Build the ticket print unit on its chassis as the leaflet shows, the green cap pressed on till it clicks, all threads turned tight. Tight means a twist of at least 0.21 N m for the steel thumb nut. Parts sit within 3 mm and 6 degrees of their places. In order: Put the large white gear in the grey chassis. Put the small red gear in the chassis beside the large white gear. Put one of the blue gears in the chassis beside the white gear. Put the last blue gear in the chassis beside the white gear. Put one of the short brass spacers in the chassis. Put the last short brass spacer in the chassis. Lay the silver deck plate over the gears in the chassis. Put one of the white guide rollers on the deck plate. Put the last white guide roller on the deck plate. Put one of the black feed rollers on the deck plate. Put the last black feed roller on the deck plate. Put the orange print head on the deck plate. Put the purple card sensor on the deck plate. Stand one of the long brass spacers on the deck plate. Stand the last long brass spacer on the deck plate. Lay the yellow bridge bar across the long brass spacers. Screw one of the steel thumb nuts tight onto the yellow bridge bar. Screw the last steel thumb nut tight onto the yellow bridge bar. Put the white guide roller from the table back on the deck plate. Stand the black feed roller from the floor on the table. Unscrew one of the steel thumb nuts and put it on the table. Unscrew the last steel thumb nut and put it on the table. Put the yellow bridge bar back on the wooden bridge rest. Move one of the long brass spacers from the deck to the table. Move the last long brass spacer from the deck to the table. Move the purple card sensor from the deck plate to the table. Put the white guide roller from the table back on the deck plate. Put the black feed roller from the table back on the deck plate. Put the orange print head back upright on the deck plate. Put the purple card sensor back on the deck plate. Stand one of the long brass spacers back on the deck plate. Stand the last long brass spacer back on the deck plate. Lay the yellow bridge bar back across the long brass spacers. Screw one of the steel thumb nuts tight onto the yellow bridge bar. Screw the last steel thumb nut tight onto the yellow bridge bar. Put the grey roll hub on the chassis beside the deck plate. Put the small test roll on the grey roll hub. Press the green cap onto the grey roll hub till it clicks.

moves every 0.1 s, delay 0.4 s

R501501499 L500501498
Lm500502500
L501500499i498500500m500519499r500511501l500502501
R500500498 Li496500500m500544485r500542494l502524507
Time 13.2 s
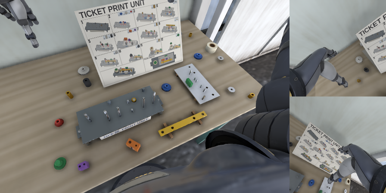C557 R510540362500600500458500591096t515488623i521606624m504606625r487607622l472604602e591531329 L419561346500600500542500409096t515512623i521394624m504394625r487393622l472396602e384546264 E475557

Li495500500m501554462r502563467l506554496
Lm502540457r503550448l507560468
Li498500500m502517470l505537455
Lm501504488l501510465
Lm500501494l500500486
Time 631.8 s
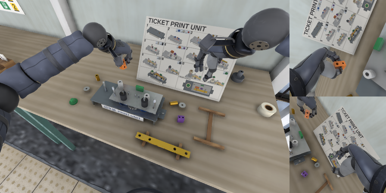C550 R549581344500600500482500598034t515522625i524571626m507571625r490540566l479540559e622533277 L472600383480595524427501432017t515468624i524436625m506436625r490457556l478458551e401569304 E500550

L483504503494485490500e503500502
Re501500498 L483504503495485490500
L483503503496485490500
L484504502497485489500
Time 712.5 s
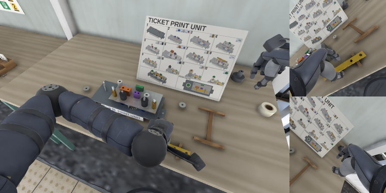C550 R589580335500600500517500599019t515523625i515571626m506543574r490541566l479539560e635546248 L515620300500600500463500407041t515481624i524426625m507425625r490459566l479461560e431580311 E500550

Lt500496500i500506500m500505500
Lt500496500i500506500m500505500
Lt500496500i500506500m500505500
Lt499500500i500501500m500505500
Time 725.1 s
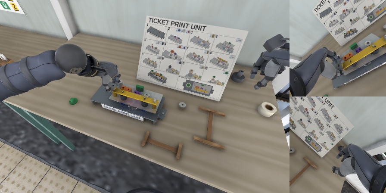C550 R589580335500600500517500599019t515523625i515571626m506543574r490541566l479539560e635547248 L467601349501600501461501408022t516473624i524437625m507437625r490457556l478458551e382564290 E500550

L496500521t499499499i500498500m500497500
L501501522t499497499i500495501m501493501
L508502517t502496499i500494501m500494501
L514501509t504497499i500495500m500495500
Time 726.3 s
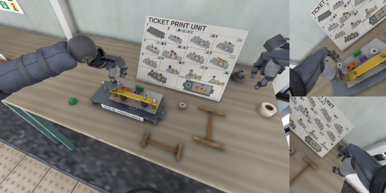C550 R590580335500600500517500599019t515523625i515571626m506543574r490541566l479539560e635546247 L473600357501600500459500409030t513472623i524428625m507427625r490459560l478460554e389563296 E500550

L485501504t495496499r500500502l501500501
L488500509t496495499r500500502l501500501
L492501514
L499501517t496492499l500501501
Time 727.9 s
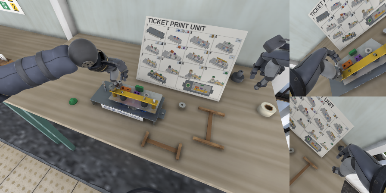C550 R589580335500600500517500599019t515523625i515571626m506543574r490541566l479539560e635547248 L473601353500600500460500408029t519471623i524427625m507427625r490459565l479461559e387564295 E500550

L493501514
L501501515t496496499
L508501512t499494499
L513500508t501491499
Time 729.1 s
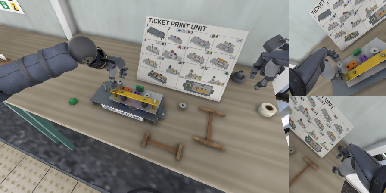C550 R590580335500600500517500599019t515523625i515571626m506543574r490541566l479539560e636547247 L472601358500600500460500408030t509472622i524427625m507427625r490459565l479461559e389565296 E500550

L484501504t494504500
L487501510t493501500
L493501515t493497500
L500500516
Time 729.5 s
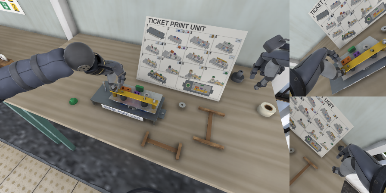C550 R589580335500600500517500598019t515523625i515571626m506543574r490541566l479539560e635547248 L470602351500600500460500408036t522478625i524427625m507427625r490459565l479461559e385564293 E500550

L508500513t499493499
L514500509t501491499
L517500501t504491499
L517500493t506493500
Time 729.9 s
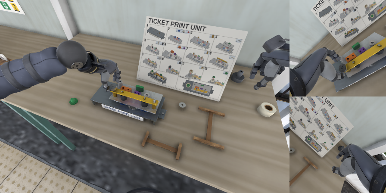C550 R589580335500600500517500599019t515523625i515571626m506543574r490541566l479539560e635547248 L466602355500600500460500408044t514486625i524427625m507427625r490459565l479461559e383564291 E500550

L514500486t510496501
L509500482t511502502
L499502481t509507502
L491502483t505510502
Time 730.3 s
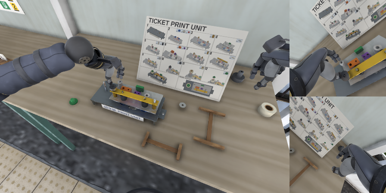C550 R590580335500600500517500599019t515523625i515571626m506543574r490541566l479539560e636547247 L469602359500600500460500408039t507481624i524427625m507427625r490459565l479461559e388564295 E500550

L485502489t501510501e496497497
L482501495t498508500
R498500499 L486501494t496505500
L492501491500497500500t495502500
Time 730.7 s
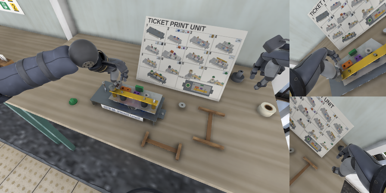C550 R589580335500600500517500599019t515523625i515571626m506543574r490541566l479539560e635547247 L473602354500600500460500408028t517470623i524427625m507427625r490459565l479461559e387565295 E500550

L496501492500485500500t496499500
L498501496500473500500t497497500
L500501499500467500500
L500501500500467500500
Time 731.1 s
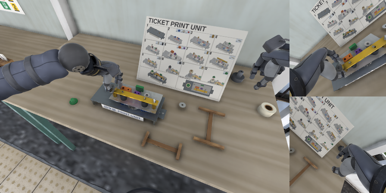C550 R589580335500600500517500599019t515523625i515571626m506543574r490541566l479539560e635547248 L468602350500600500460500408040t519482625i524427625m507427625r490459565l479461559e383564291 E500550

L500500499500479500500
L499500498500492501500
hold
L498501499
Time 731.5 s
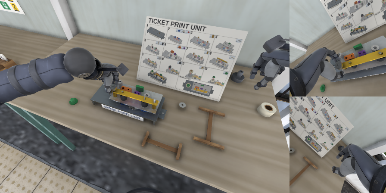C550 R590580335500600500517500599019t515523625i515571626m506543574r490541566l479539560e635547248 L467602349501600500492500400038t515480625i524427625m507427625r490459565l479461559e386565294 E500550

L498501501e506498506
L492501507e504496504
L486500513e501495502
L486500515e503497503
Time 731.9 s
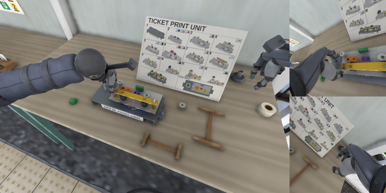C550 R589580335500600500517500598019t515523625i515571626m506543574r490541566l479539560e635547248 L467602348500600500512500401037t515479625i524427625m507427625r490459565l479461559e390566298 E500550

L490500516
L498500516t501492499
L506501515t503491499
L513501510t505490499
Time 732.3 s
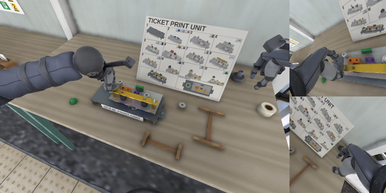C550 R589580335500600500517500599019t515523625i515571626m506543574r490541566l479539560e635547248 L464602351500600500511500401041t515483625i524427625m507427625r490459565l479461559e389564297 E500550

L518500503t508492499
L519500494t510497500
L515501487t509503501
L508502483t506507502
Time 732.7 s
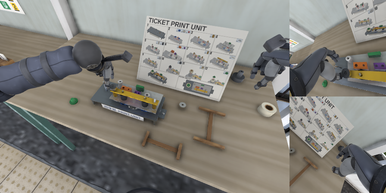C550 R590580335500600500517500599019t515523625i515571626m506543574r490541566l479539560e636547248 L463602358499600500511500401040t509482624i524427625m507427625r490459565l479461559e390564298 E500550

L500502481t503510502
L491502484t499509502
L486501489t497507501
L483501496t495504501
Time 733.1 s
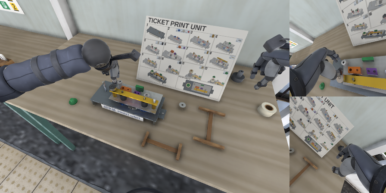C550 R590580335500600500517500599019t515523625i515571626m506543574r490541566l479539560e635547247 L469601357500600500511500401028t517470622i524427625m507427625r490459565l479461559e394564301 E500550

L483501502t494501500
L486501509t494498500
L491501514t496495499
L499501516t498493499
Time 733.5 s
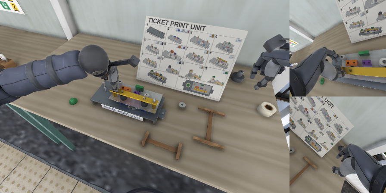C550 R589580335500600500517500599019t515523625i515571626m506543574r490541566l479539560e635547248 L467602352500600500511500401040t521482625i524427625m507427625r490459565l479461559e391565299 E500550

L507500514t501492499e519498515
L513500509t504492499e520497516
L518500503t508493500
L518501495t510497501
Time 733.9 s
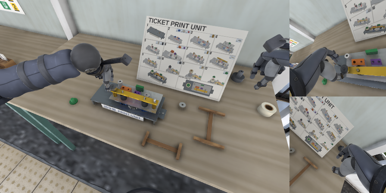C550 R589580335500600500517500599019t515523625i515571626m506543574r490541566l479539560e635547248 L462602355500600500511500401044t513486625i524427625m507427625r490459565l479461559e389565296 E500550

L516501487t510503501
L508502482t508508502
L501502480t504511502
L491502483t501512502
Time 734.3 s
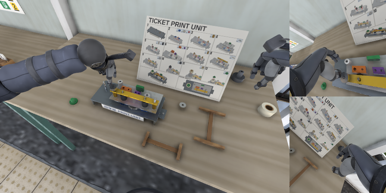C550 R590580335500600500517500599019t515523625i515571626m506543574r490541566l479539560e636547248 L466602359500600500511500401031t508473623i524427625m507427625r490459565l479461559e393564299 E500550

L486502487t497510501
L483502495t495506500
L483501502t494502500
L487501509t495499500
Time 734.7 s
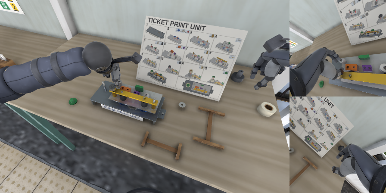C550 R589580335500600500517500599019t515523625i515571626m506543574r490541566l479539560e635547247 L470601354500600500511500401031t521473624i524427625m507427625r490459565l479461559e394565300 E500550

L492501513t496496500
L499501515t498493500
L506500514t501491499
L513500510t504490499e522497517
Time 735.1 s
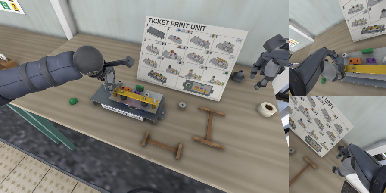C550 R589580335500600500517500599019t515523625i515571626m506543574r490541566l479539560e635547248 L464602352500600500511500401044t518486625i524427625m507427625r490459565l479461559e389565297 E500550

L518500504t508490500
L519501495t511494500
L517502488t511500501
L516502491t509506502
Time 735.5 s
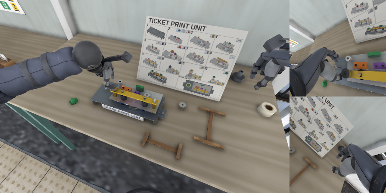C550 R590580335500600500517500599019t515523625i515571626m506543574r490541566l479539560e636547248 L463602358499600500511500401043t508485624i524427625m507427625r490459565l479461559e390565298 E500550

L515502496t505509502
L508501492t499506501
L501501484t496504500
L494501480
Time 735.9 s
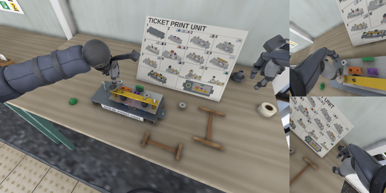C550 R590580335500600500517500599019t515523625i515571626m506543574r490541566l479539560e635547247 L469602358500600500511500401027t516469623i524427625m507427625r490459565l479461559e395565301 E500550

L488500481t497501500
L484500486
L483501492
L488501496
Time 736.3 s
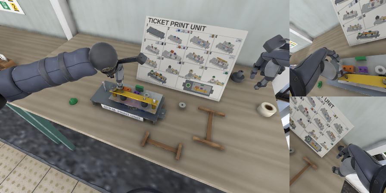C550 R589580335500600500517500599019t515523625i515571626m506543574r490541566l479539560e635547247 L473602354500600500511500401037t518479625i524427625m507427625r490459565l479461559e397565302 E500550

hold
hold
hold
Lt500491500i500508500m500508500
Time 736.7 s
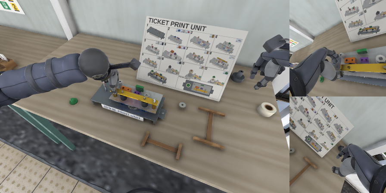C550 R589580335500600500517500599019t515523625i515571626m506543574r490541566l479539560e635547248 L468602349500600500512500401038t515480625i524427625m507427625r490459565l479461559e391566298 E500550

Lt500496500i500502500m500502500
Lt501486497i499507499m499506498r500500499l500500498
Lt500495500i500505500m500505500r500501501l500500501
Lt500502500i500504500m500504500l500500501
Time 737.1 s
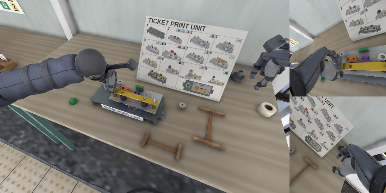C550 R589580335500600500517500599019t515523625i515571626m506543574r490541566l479539560e635547248 L467602349500600500511500401038t515480625i524427625m507427625r490459565l479461559e391566298 E500550

Lt501494498i500502499m500502499r500500501l500500501
Lt502480493i499507497m499506496r500500497l500500498
Lt503469488i498513496m499511495l501500497
Lt503470488i498513496m500512495r500500497
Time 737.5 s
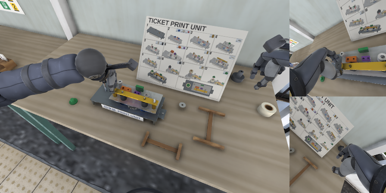C550 R589580335500600500517500599019t515523625i515571626m506543574r490541566l479539560e635547248 L467602349500600500511500401025t515473624i524433626m506433625r490460566l479461559e391566298 E500550

Li498514496m500513495r500500497l501499497
Li498515495r500500497
Lr500500497l500500498
Lr500499497l500500498
L498500499500509500500e499495501
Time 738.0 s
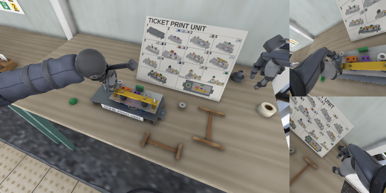C550 R589580335500600500517500599019t515523625i515571626m506543574r490541566l479539560e635547248 L467602348500600500511500401021t515470623i524434625m506433624r490460563l479461557e391566298 E500550

L498501498500527500500r500499497l500499498
L499501498500539499500
L498500498500543499500
L498500499500544499500r500499499l500499499
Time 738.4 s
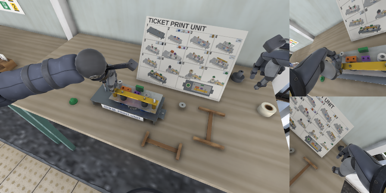C550 R589580335500600500517500599019t515523625i515571626m506543574r490541566l479539560e635547248 L467602348500600500511500401021t515470623i524435625m506434624r490460560l479460554e391566298 E500550

L499501499500544500500
L499500499500544500500
L499500499500544499500r499499499
L499500500500539499500
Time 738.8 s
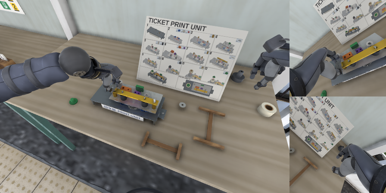C550 R589580335500600500517500599019t515523625i515571626m506543574r490541566l479539560e636547248 L467602348500600500463500407021t515470623i524434625m506434624r490459557l478459552e382564290 E500550

L499500499500532499500
L500500499501527500500
L500500499501524500500e518499518
L500500499500519500500
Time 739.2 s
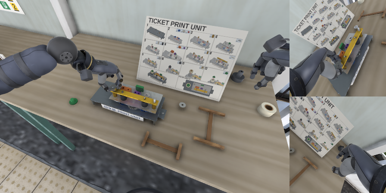C550 R590580335500600500517500599019t515523625i515571626m506543574r490541566l479539560e636547248 L467602348500600499415500448021t516470623i524434625m506434624r490458556l478458551e380564288 E500550

hold
Lt498471489m500511496r500499500l500500499
hold
hold
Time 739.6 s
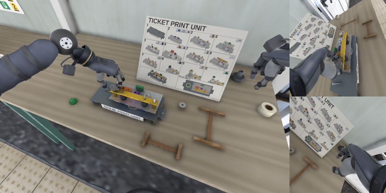C550 R590580335500600500517500598019t515523625i515571626m506543574r490541566l479539560e635547248 L467602349500600500402500483021t518470623i524434625m506435624r489458556l478458551e384565292 E500550

L499500498500509500500
L499500498500517500500
L499501499500520500500t497472488
L500501499500519500500
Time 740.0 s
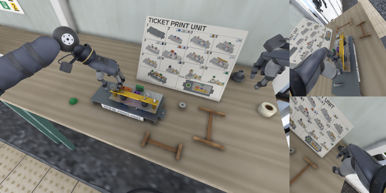C550 R590580335500600500517500599019t515523625i515571626m506543574r490541566l479539560e635547248 L467602349500600500400500495021t519470624i524434625m505435624r490457556l478458551e385565293 E500550

L500500498500512500500
L499500498500505500500
Lt495471488
hold
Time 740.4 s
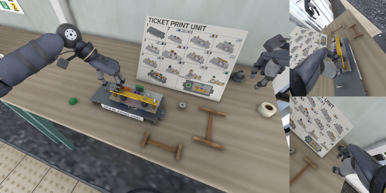C550 R589580335500600500517500599019t515523625i515571626m506543574r490541566l479539560e635546248 L466602349500600500401500514020t519470624i524434625m505435624r490457556l478458551e389566296 E500550

L499500498500501500500
L500500499500508500500
L500500499500515500500
L500500499500518500500
